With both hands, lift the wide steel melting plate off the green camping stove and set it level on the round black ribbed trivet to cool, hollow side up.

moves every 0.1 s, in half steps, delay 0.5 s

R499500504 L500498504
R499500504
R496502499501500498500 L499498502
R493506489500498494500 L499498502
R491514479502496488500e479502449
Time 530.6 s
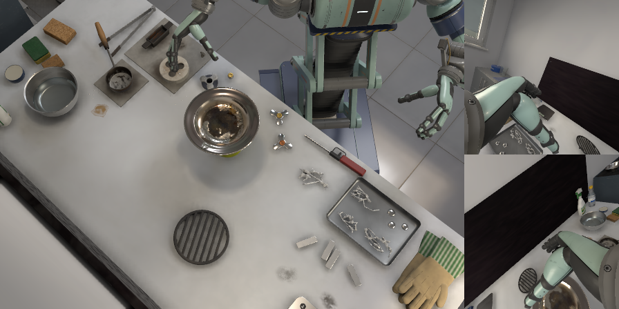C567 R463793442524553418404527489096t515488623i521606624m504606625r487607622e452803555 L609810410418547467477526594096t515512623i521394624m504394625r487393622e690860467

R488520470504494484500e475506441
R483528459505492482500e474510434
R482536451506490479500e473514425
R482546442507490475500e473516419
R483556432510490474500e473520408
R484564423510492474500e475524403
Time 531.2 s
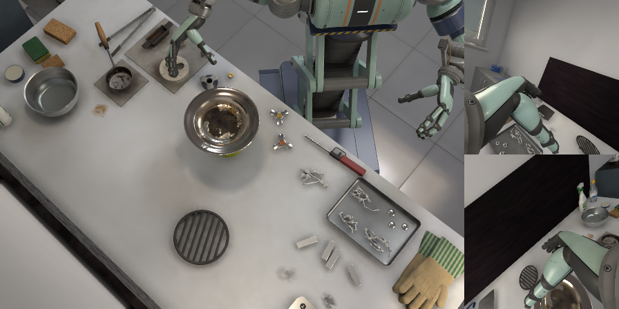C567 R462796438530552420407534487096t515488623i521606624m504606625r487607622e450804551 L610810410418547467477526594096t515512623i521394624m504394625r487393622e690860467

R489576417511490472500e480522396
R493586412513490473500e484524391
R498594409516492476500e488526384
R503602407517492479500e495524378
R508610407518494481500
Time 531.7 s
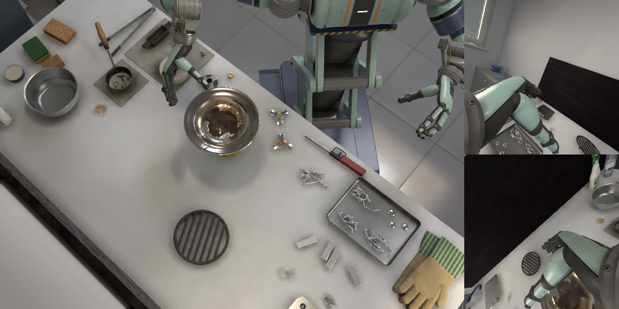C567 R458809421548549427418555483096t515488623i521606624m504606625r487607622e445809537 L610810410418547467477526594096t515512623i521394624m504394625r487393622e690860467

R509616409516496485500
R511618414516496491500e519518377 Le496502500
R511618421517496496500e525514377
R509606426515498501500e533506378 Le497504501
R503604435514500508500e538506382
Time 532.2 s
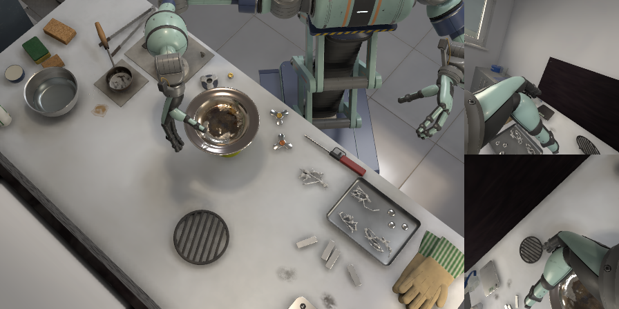C567 R459835397565546439434574486096t515488623i521606624m504606625r487607622e443815513 L609810410418547467477526594096t515512623i521394624m504394625r487393622e690860467

R497588441512500513500e544502389
R492576448511500517500e552496391 Le497502501
R484560451507500520500e555494399 Le498504499
R478544455506500524500e560496403
R475526458503500525500e561494412 Le498502499
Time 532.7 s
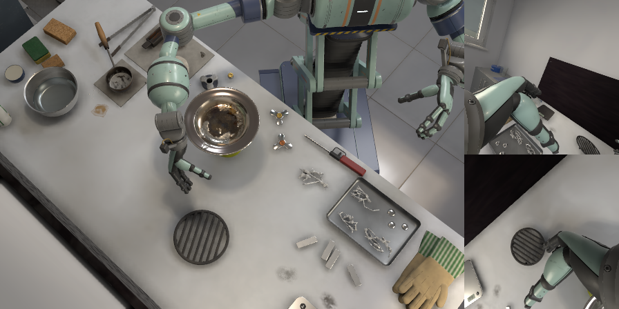C567 R461863377569551448438578494096t515488623i521606624m504606625r487607622e446817493 L609810410418547467477526594096t515512623i521394624m504394625r487393622e690860467

R474510460501500526500e563492419
R472496466498498527500e559494428
R475484469496498526500e555496433
R477478470495498524500e558496438
R482472474496498522500e555498444
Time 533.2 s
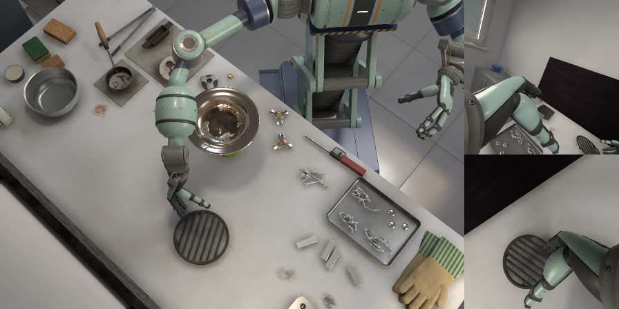C567 R457880363559566453426567499096t515488623i521606624m504606625r487607622e456816472 L610810410418547467477526594096t515512623i521394624m504394625r487393622e690859467

R484472479497500520500e551506451
R490474486496500516500e544508457
R492480493496500511500e538510463
R496484500
R500490504499500502500
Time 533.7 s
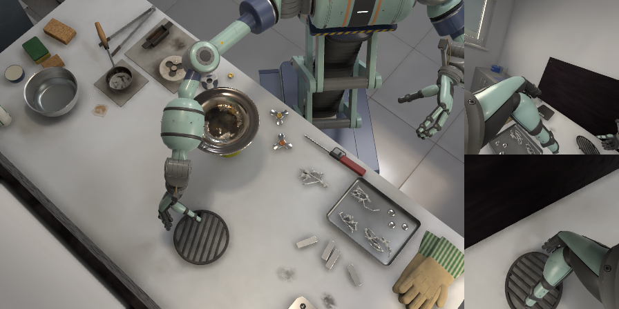C567 R449878352543577453412547496096t515488623i521606624m504606625r487607622e468810458 L609810410418547467477526594096t515512623i521394624m504394625r487393622e691859467

hold
hold
hold
hold
hold
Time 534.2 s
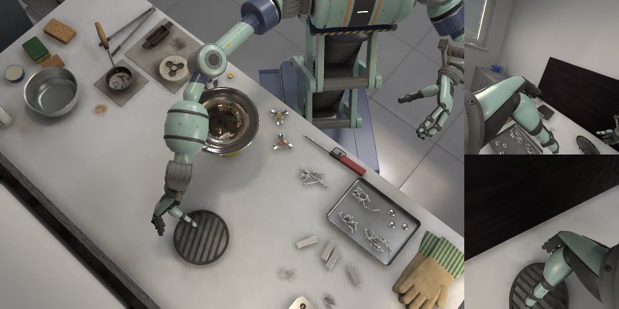C567 R446874348537579451408540495096t515488623i521606624m504606625r487607622e471808455 L610810410418547467477526594096t515512623i521394624m504394625r487393622e691859467

R502496511
R501494513
hold
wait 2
R508524507501498503500
R511552504502498505500e532558467
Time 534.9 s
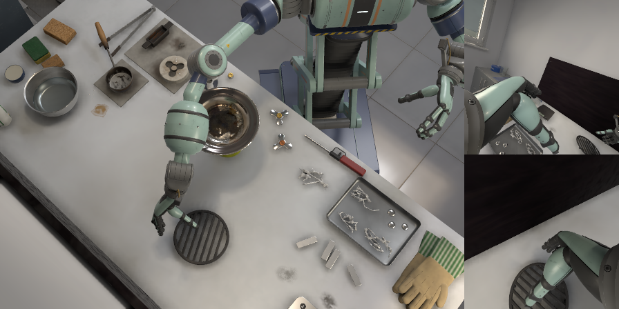C567 R446874349537579451408540495096t515488623i521606624m504606625r487607622e471808456 L610810410418547467477526594096t515512623i521394624m504394625r487393622e691859467

R513568505503498508500e532574467 Le490510498
R511570506503498508500e537576465
R510562508503496508500
R510548508503496508500
R508532507
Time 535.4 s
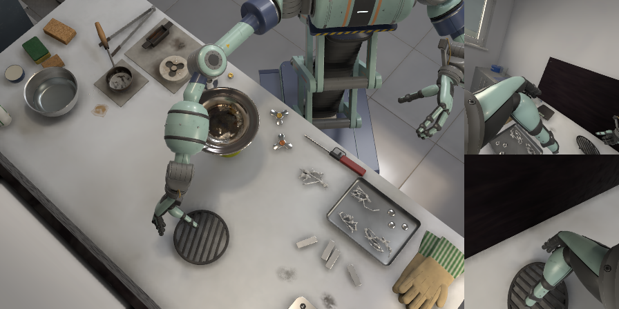C567 R447878349537580452408539494096t515488623i521606624m504606625r487607622e471808455 L610810410418547467477526594096t515512623i521394624m504394625r487393622e691859467

R507522509502498505500
R505510510
hold
hold
hold
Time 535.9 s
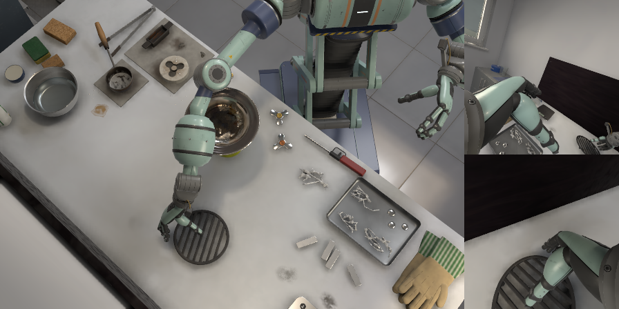C567 R449895348533584456406533493096t515488623i521606624m504606625r487607622e475822451 L610810410418547467477526594096t515512623i521394624m504394625r487393622e690860467

R505494510
hold
R505494508
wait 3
R511494517498508495500
R516492521497512490500
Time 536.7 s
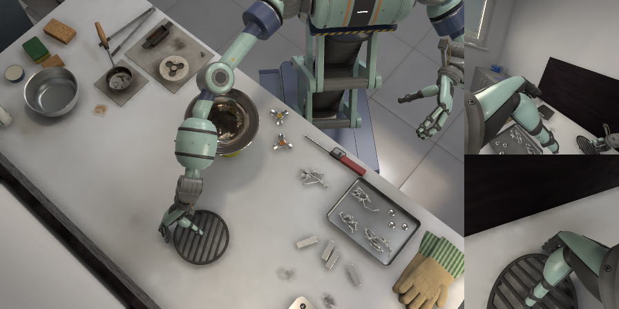C567 R449897348532585457405532493096t515488623i521606624m504606625r487607622e476823451 L609810410418547467477526594096t515512623i521394624m504394625r487393622e690860467

R520490516501508492500
R525492507503498497500
R534496500507492498500
R544498497511488500500
R559498497513486501500m500497501
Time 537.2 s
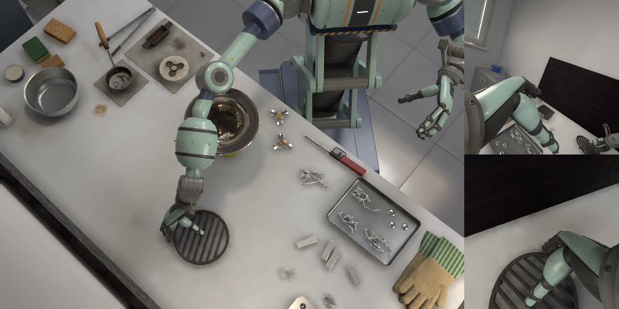C567 R450897349533583455406535497096t515488623i521606624m504606625r487607622e474822452 L610810410418547467477526594096t515512623i521394624m504394625r487393622e690860467

R569498498516484504500m500496501
R578502498516482508500r500498501
R583504501517480511500m500495501
R583502506516478508500m500495501r500499500
R583496508516478504500m500495501
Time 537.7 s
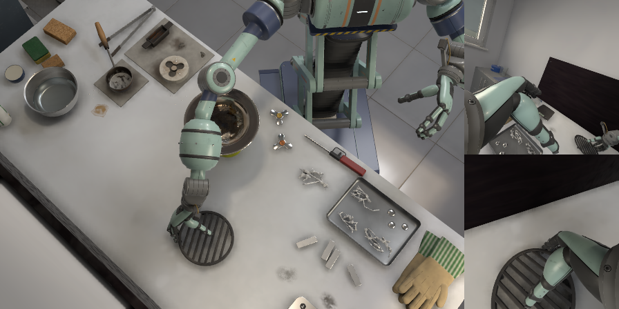C567 R458897347536586463407537494096t515488623i521606624m504609625r487608621e479822449 L609810410418547467477526594096t515512623i521394624m504394625r487393622e690860467

R581494512515478499500
R580494515514476497500i500498501m500495501e564514471
R576494520516476497500
R576492520515478499500
R567496521515482499500i500499500
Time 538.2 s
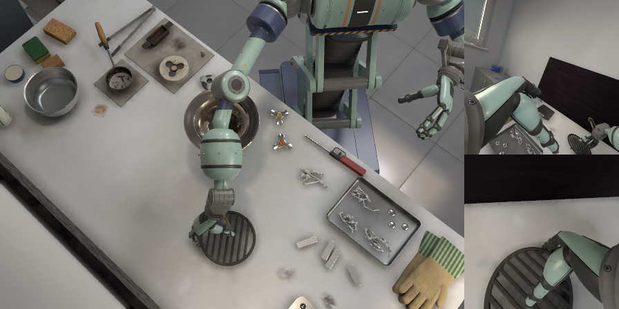C567 R477898346535592483407532482096t515488623i521607624m504607625r487606622e489822442 L609810410418547467477526594096t515512623i521394624m504394625r487393622e690860467

R555496523513486501500
R543496523510488502500
R531494520507492503500
R513488516504496501500
R502478511m500498500
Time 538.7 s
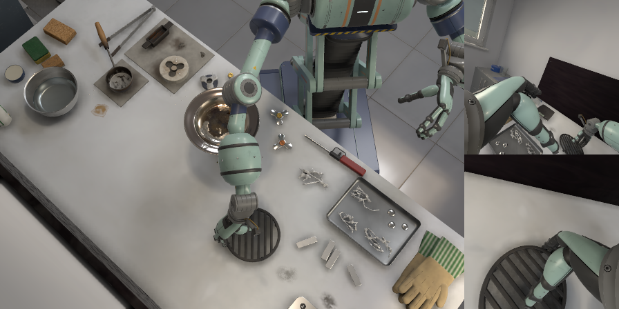C567 R496898348538593503412537469096t515488623i521605624m504605626r487606622e497821438 L609810410418547467477526594096t515512623i521394624m504394625r487393622e690860467

R496458509
R496444511i500501500
R496456511m500502500
Rm500503500
hold
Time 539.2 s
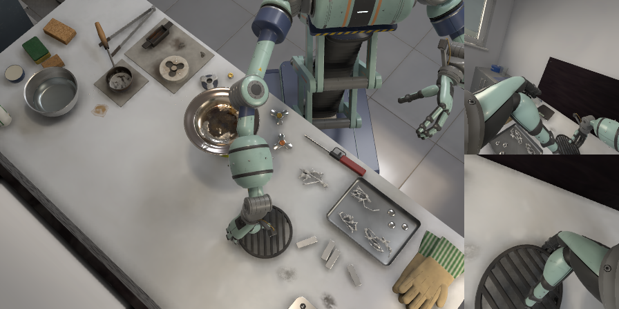C567 R502896350536593511414538466096t515488623i521605624m504604626r487606622e500820437 L610810410418547467477526594096t515512623i521394624m504394625r487393622e690860467

hold
hold
hold
hold
R499496513
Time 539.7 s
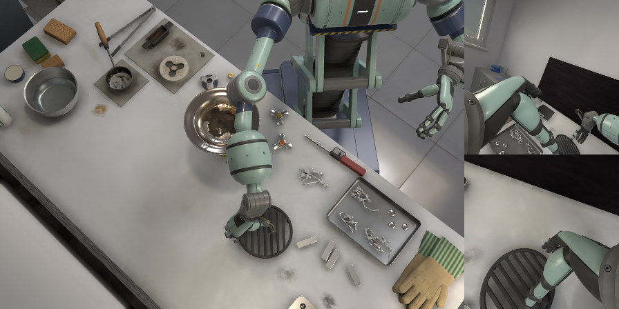C567 R502889350536593511414538466096t515488623i521606624m504606626r487606622e499816438 L610810410418547467477526594096t515512623i521394624m504394625r487393622e690860467

R499496513
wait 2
R490482522497506497500t500503501i500497501m500497500r500496500 L485506505507498503500t500497501i500503501m500503500r500504500
R475466531494512493500t500507501i500493501m500493499r500493500e473482513 L469514508516496504500t500494501i500507501m500507500r500507500
R453448546492518488500t500509501i500490501m500490500r500490500e442468529 L450522513522494504500t500491501i500509501m500510500r500510500
R440436556490522486500t500510500i500490500m500489500r500490500e428466543 L436530516526492505500t500489500i500510500m500511500r500510500
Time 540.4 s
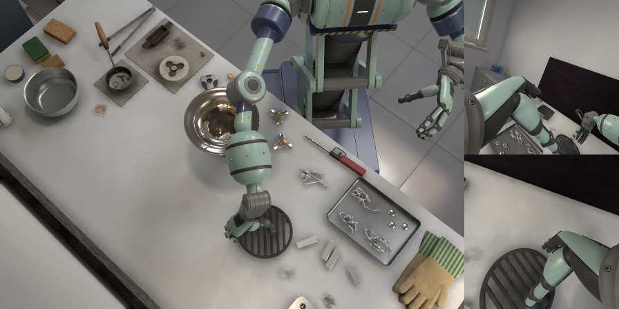C567 R502889350536593511414538466096t515488623i521606624m504606626r487606622e498816438 L610810410418547467477526594096t515512623i521394624m504394625r487393622e690860467

R434430562489524483500t500510500i500490500m500490500r500490500e422472554 L432532517528492506500t500489500i500510500m500511500r500510500
R434432562489522483500t500511500i500490500m500489500r500490500e429480557 L430536516529492507500t500489500i500510500m500511500r500510500
R431436564491522484500t500511500i500490500m500489500r500489500e438486556 L432536515529492507500t500490500i500510500m500510500r500511500
R430438566493522485500t500511500i500490500m500489500r500489500e445490560 L430536514529492507500t500489500i500510500m500510500r500511500
R428440567491522484500t500511500i500489500m500489500r500489500 L430534514529492507500t500489500i500511500m500511500r500511500e441504482
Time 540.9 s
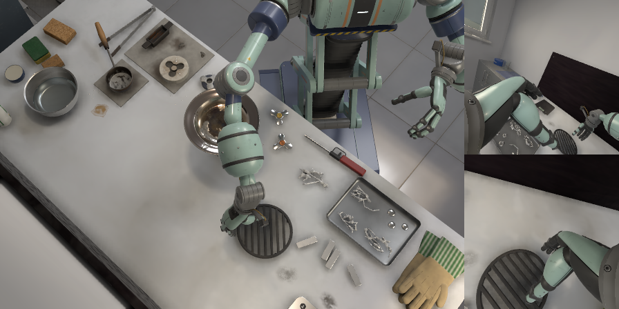C567 R496882356542591503413541473086t515496624i521597625m504598625r488597622e482807447 L603814411418549470473514595086t515504624i521403626m504402625r488402622e682860461

R429442569491522484500t500505500i500497500m500499500r500495500 L430534514529492507500t500495500i500502500m500502500r500505500e460490481
R428446571492522486500t501519497i500489499m500495499r500496500 L432534515528492506500t501481497i500510499m500505499r500504500e477476481
R429450574492522486500t500499500i500498500m500497500 L434534516528492506500t500501500i500503500m500502500e484472481
R430456576492520486500t500499500i500499500 L435534514529492507500t500501500i500502500m500503500e482472480
R429460580491520484500 L433536513529492507500e479472481
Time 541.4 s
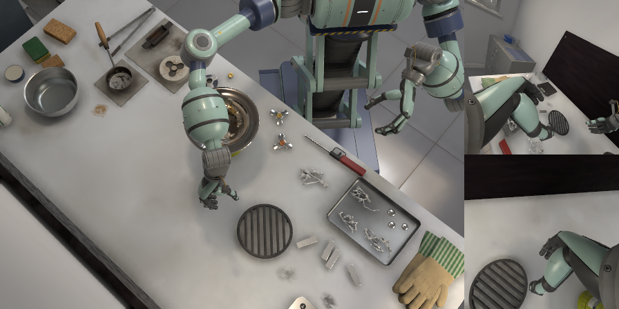C567 R478865370554583484416552486053t515513624i521581625m504580625r488580622e460801469 L585824415417550477466486593053t515487624i521420626m504419625r488419622e664861454

R429466584491520484500 L430536514529492507500e479472483
R432470588492520486500 L432534515529492507500e479468483
R439480592492520486500 L432534515529492507500e468482488
R447486595492520486500 L436536512529492507500e456502496
R452496599492520486500 L433536513529494509500e449518504
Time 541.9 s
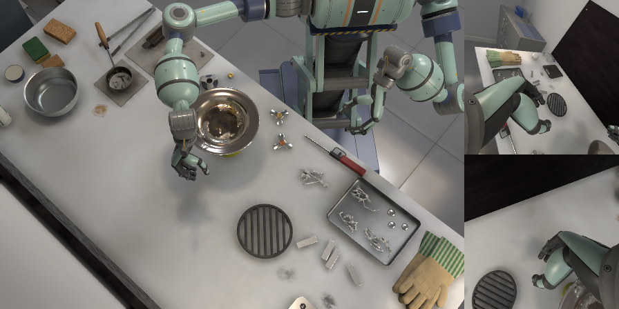C567 R462853386558575468421561497039t515520624i521574625m504574625r488575622e449806489 L569832417415550483461463584039t515480624i521427625m504425625r488425622e658855449

R460504600492518486500 L433536513527492508500
R470516602492518486500 L433536513528492506500e446516507
R478522603492518486500 L433534513529492507500e460496500
R489532603492518486500 L433536513529492507500e471480493
R499538598492518486500 L436534512529492507500e473474492
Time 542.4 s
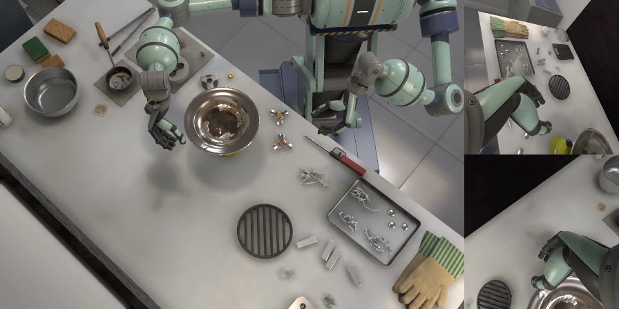C567 R443846411559562449430572506040t515519624i521575625m504574625r488575622e443825517 L549843420413548490458438566040t515481624i521426625m504425625r488425622e645850446

R506536586492518486500 L443530510529492507500e474478495
R509530567492516486500 L452524508527492508500e477484498
R510524547493514489500 L464518504521494506500e483490500
R509518533497510492500 L476512502516496504500e487492499
R506508519 L489506502510498502500e498496499
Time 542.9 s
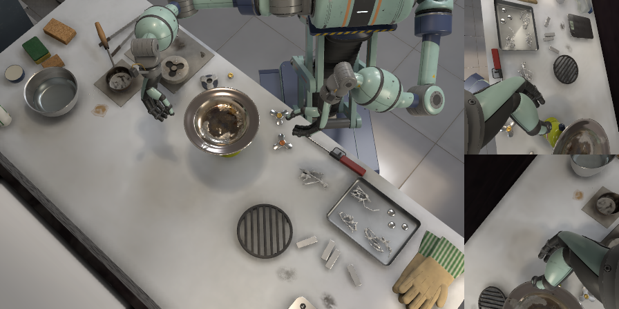C567 R437850434557552436440579512040t515519624i521575625m504574625r488575622e448842535 L533852423411544496459422547040t515481624i521426625m504425625r488425622e635850446

R502502507 L497502503
hold
hold
R501498503498500499500
hold
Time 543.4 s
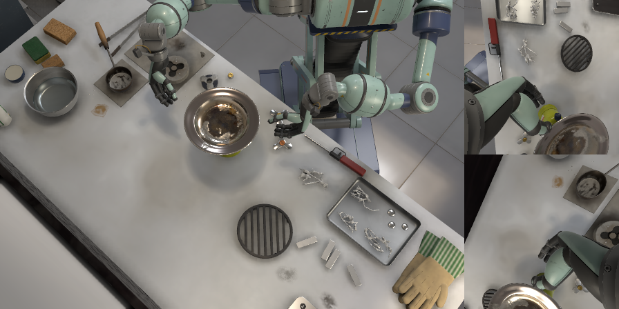C567 R438858450551542425451586515040t515519624i521575625m504574625r488575622e458855551 L521858424408540499461411525040t515481624i521426625m504425625r488425622e629845445

L500496504
hold
hold
hold
R521504484t500502500i500497500m500496500r500496500 L475502497t500498500i500504500m500503500r500504500e486482497
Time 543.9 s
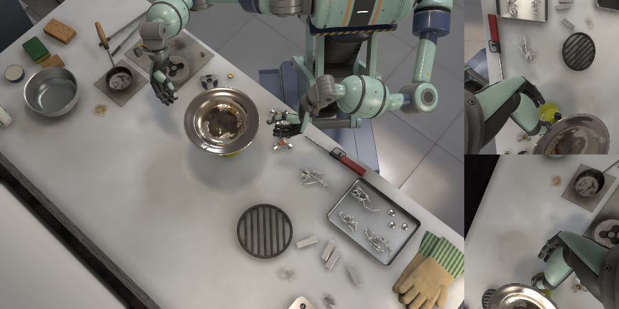C567 R439858450551542425451586514040t515519624i521575625m504574625r488575622e458855551 L521858424408540500461411524040t515481624i521426625m504425625r488425622e629845445

R543508467t500504500i500495500m500495500r500495500 L452506492t500496500i500505500m500505500r500505500e471456493
R554508459m500495500r500495500 L439506492i500505500r500505500e460442493
R554506460t500504500i500495500m500495500r500495500 L441504493t500496500i500505500m500505500r500505500e458444497
R546502470i500495500m500495500r500495500 L451502499t500497500i500505500m500505500r500505500e463454501
R533500480t500503500i500495500m500495500r500495500 L465498502t500497500i500505500m500505500r500505500e473466503
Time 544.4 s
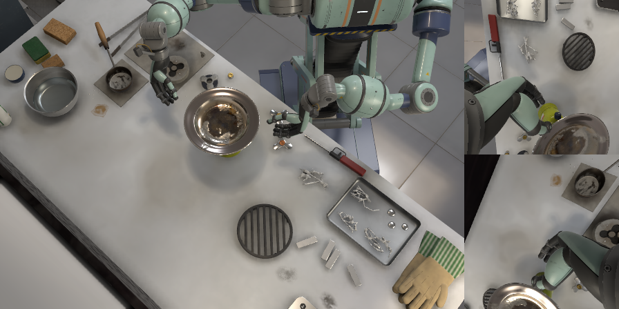C567 R440858449551542425451586514039t515519624i521574625m504573625r488574622e458855551 L519858424408540500461411524039t515480624i521427625m504426625r488426622e628843445

R518498492t500503500i500495500m500495500r500495500 L483496504t500497500i500505500m500505500r500505500e489482502
Rt500504500i500495500m500495500r500495500 Lt500496500i500505500m500505500r500505500
Ri500495500m500495500r500495500 Li500506500m500505500r500505500
Rt499504500i500495500m500495500r500495500 Lt499496500i500506500m500505500r500505500
Rt499504500i500495500m500495500r500495500 Lt499496500i500506500m500505500r500505500
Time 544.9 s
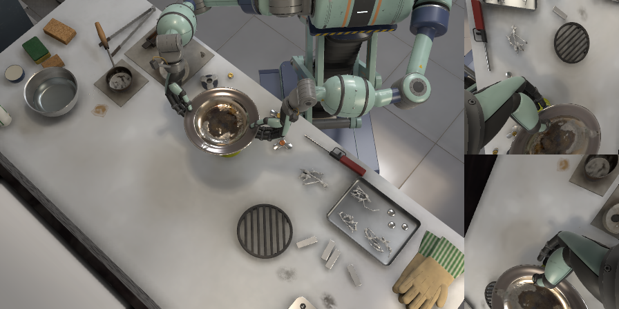C567 R452860439551542425451586514026t515525624i521566625m504565625r488565622e456854547 L506860422408540500461411524026t515475624i521435626m504434625r488434622e618829444

Rt500504500i500495500m500495500r500495500 Lt500496500i500506500m500505500r500505500
Rt500504500i500495500m500494500r500495500 Lt500496500i500506500m500505500r500505500
Rt500504500i500494500m500495500r500495500 Lt500496500i500501499m500505500r500505500
Rt500504501i500496500 Lt500495500m500505500r500504500
R499496502t500504500i500500499 L499496504t500495500m500503500
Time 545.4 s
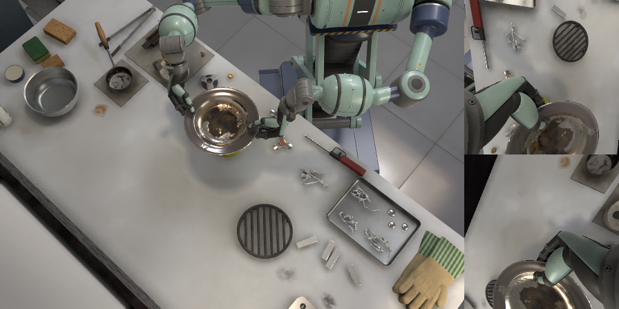C567 R453860439551542425451586514012t515530624i521558625m504557626r488557622e456854547 L505860422408540500461411524012t515470624i521444626m504442625r488442622e617828444

R499488502t500505500 L499488504t500495500m500501500
R501478503t500506500 L501478503t500495500e501484498
R500466504t500504500 L501466503t500499500m500502499r500501500e506460496
R501454503500500500500t500503498i499496499m500496498r500496500 L501454503497500501500t500496498i500503499m500504498r500504500e504450495
R501454503t501507497i499492498m500495498 L501452503t501493497i499506498m500505498e501452496
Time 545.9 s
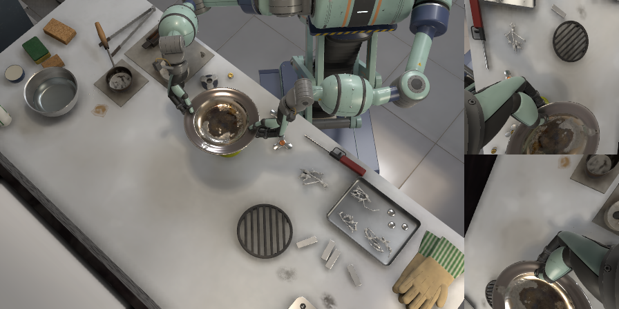C567 R453860439551542425451586514001t515536625i521553626m504551626r488551622e456854547 L505860422408540500461411524001t515463624i521445625m504448626r488449622e617828444

R499460502 L500460504t501492497e502460501
R499476504t501508497 L501476503e500476500
R499488502 Lr500502499
Ri500495498
hold
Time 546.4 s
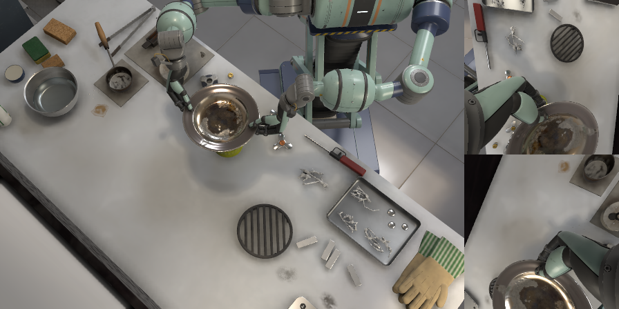C567 R453852439551542425451586514000t515539624i521554625m504551626r487548622e453851544 L505851422408539499462411525000t515461624i521445625m504449626r487451622e618818443

R500498504
hold
R503498497 L505496498
R509498482500498500500 L510498485500498500500e509488499
R515498461500496500500 L520500469500496500500e514486497
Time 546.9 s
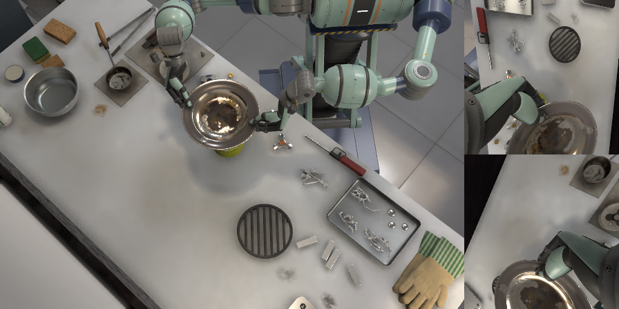C567 R453849439551542425451586514000t515538624i521553625m504550626r488548622e453850543 L505849422408540499462411525000t515460624i520446625m504449626r487452622e618813443

R523500440500494500500 L528500455500492500500e517498496
R528502425500490500500 L536502445500490500500
R533504414498488499500 L541506438500488500500
R533506408498486499500e470426410 L541506436500486500500
R532508405497484501500 L543510437498484499500t499493497i500505498
R532510403497484501500 L542512439498482499500
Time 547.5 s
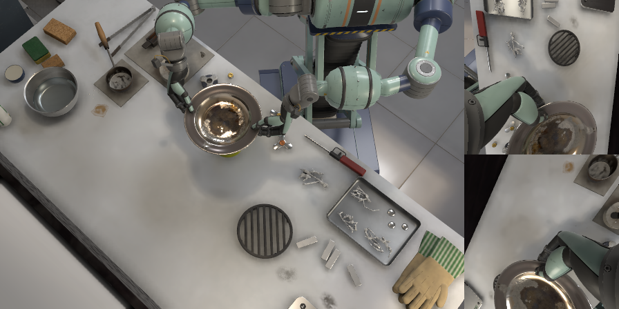C567 R456849431553542427450586513000t515539624i521554625m504550626r488548622e450846538 L508849415408539497461411523000t515460624i520446625m504449626r487452622e621810443

R532514403499484502500t499508498 L542516441498482499500
R534516404500484500500 L542516441500482500500
R534520404498482499500 L541520443500480500500
R534524404498482499500r500498499e526424369 L540524445500480500500
R534526406498482499500 L538528446500482500500
